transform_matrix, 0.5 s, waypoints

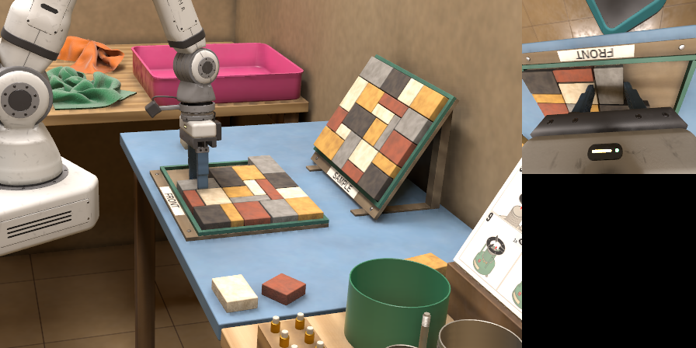R 348 -168 39, -5 -13 -99, 41 90 -14, 54. Camera -619 -1353 661, 64 67 -37, 73 -68 5
matrix: -0.912 0.406 -0.052 0.348 0.409 0.903 -0.129 -0.168 -0.005 -0.139 -0.990 0.039; gripper: 0.054

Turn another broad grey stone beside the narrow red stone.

matrix: -0.911 0.408 -0.054 0.349 0.412 0.903 -0.125 -0.166 -0.003 -0.136 -0.991 0.057; gripper: 0.065
